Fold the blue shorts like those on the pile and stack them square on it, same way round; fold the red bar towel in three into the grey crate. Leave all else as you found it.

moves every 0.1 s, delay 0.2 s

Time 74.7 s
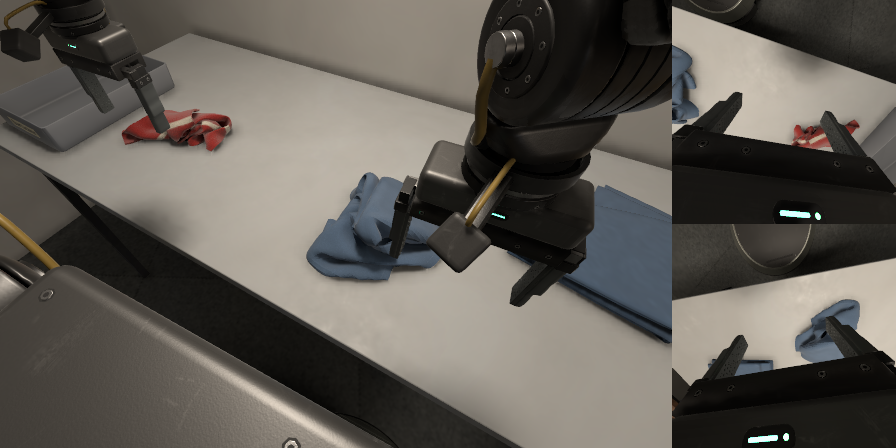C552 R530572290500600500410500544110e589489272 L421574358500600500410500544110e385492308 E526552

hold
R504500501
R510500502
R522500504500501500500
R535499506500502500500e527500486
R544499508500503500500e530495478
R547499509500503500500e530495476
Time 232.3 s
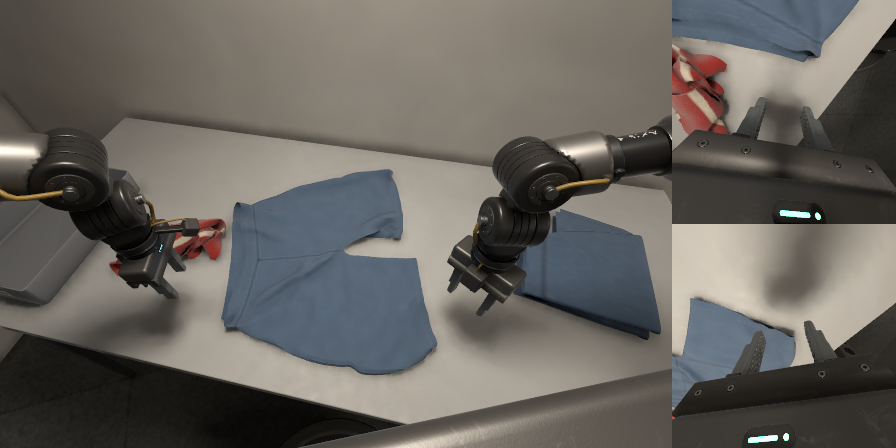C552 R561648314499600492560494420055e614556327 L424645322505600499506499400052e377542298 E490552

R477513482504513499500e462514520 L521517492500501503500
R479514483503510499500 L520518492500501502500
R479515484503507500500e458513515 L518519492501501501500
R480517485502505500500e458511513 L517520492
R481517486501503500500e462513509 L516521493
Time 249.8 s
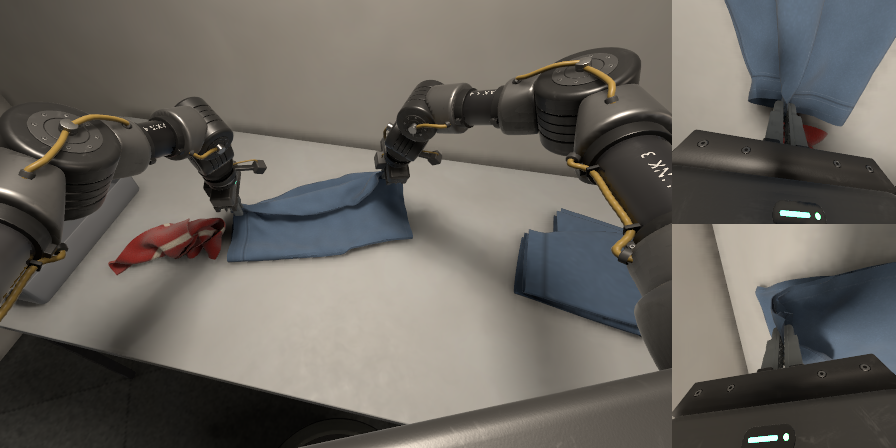C552 R532650408494588546511547412004e577557340 L438657381502599513507513401005e423561317 E490552

hold
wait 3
R499502504501500500500 L499501502501499500500
R499506510502501500500 L499502505
R498513518504501501500 L499505510502499500500
R497518524505501501500 L499507513503499499500
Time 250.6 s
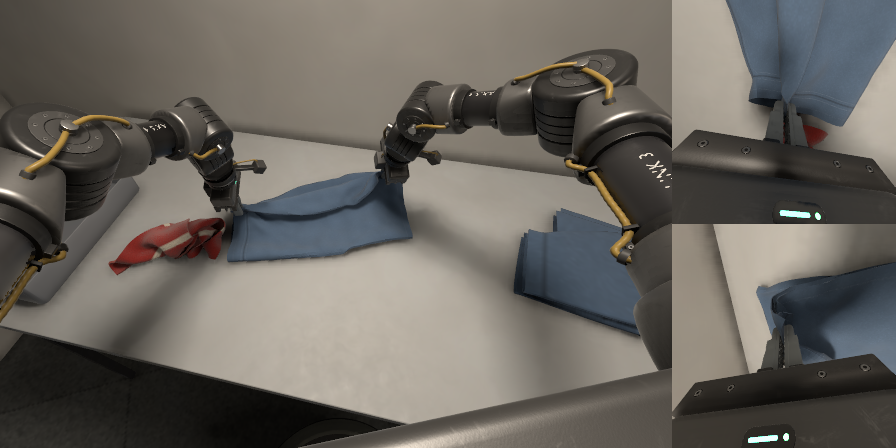C552 R532650409494588547511547413004e577557341 L438657381502599514508513401005e423561317 E490552

R497522527506501502500 L499511515505499499500
R497523527507502502500 L499513516505500499500
R497525524507502502500 L499517515505500499500e522529497
R497524521506501501500 L499518514505500500500e525531494
R498520515504501501500 L500516510504499500500
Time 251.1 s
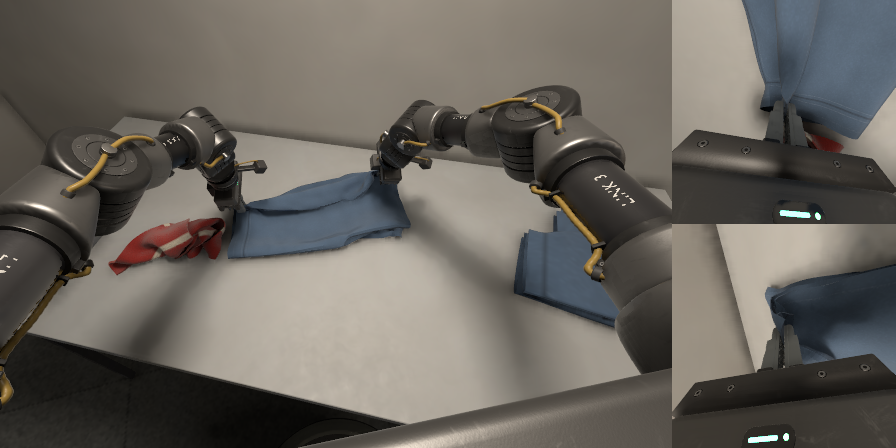C552 R530661422493583555507556417004e566571339 L437663389503598520509520402005e431571316 E490552

R498513510503501501500 L501510507503500500500
R499506504 L500505503
R500502501
R500500500501500500500 L500500500501500500500
R500500500
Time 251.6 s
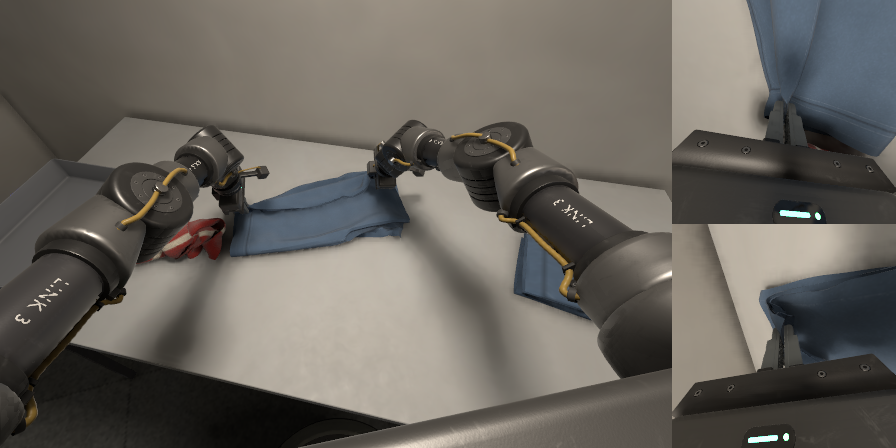C552 R530668426492581558506559419004e558580337 L437669392503597524509523403005e437579314 E490552

hold
hold
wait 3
R500495497499500500500 L500497499499500500500
R501488493498500499500 L500494497498500500500
R502478486497499499500e523470508 L500489494497500500500
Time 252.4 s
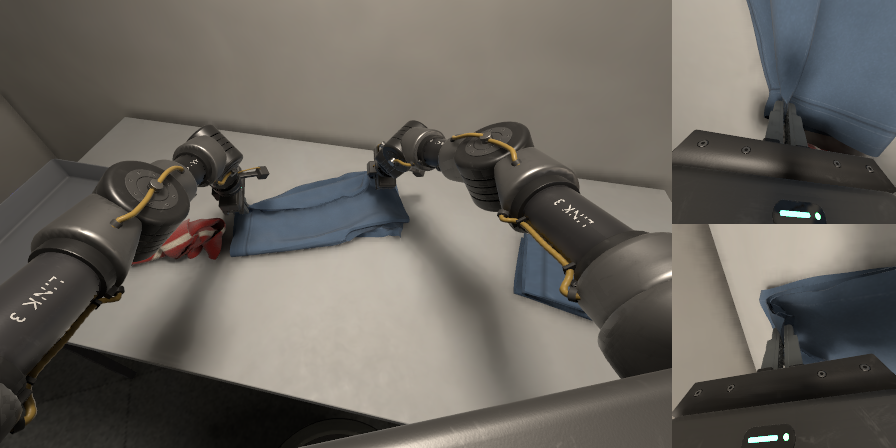C552 R530668426492581559506559420004e559579337 L437669392503597524509524403005e436578314 E490552

R502470478495499499500e528462508 L500485491496500501500
R503465473494499498500e528459506 L501482488496501501500
R502464471493499498500e522460504 L501481486496501501500
R503465469492499498500e520463502 L501481485495501500500
R503466468491499498500 L500481485495501500500
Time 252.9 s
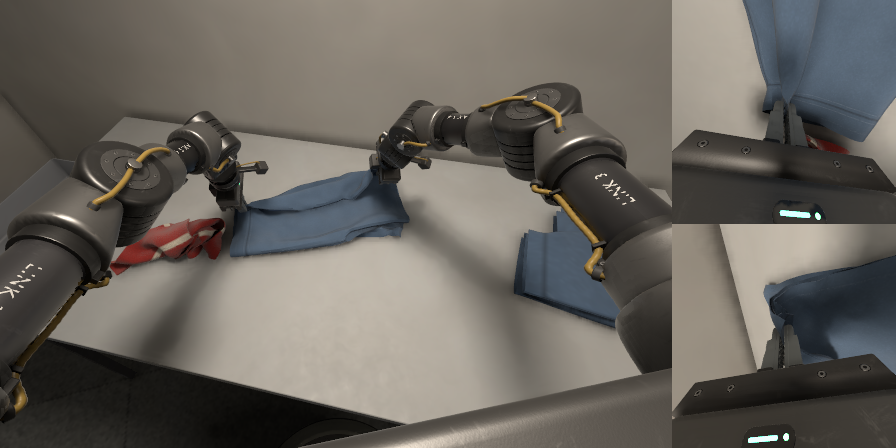C552 R530655417493585553508553416004e572561341 L438662388502598519508518402005e429568316 E490552

R503468467491498498500 L501482484495501501500
R503470467491498498500 L501482483496500501500
R503471466491498497500 L501483481496500501500
R503472464490499498500 L501483481496500500500e482486497
R502473462489499498500 L501485479496501500500
